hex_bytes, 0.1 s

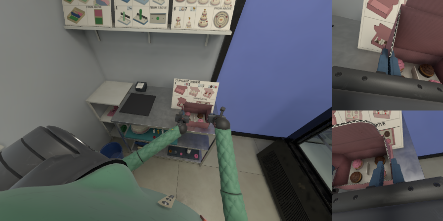R 358 658 585, 12 52 85, 99 -2 -12, 18. L 145 722 679, 17 18 97, 98 1 -18, 2. Base. Head 30 46. Camera 841, 0 72 69, 100 0 0

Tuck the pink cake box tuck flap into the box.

87180A77D85A79F759D64800800800800800800FF0800800800800800
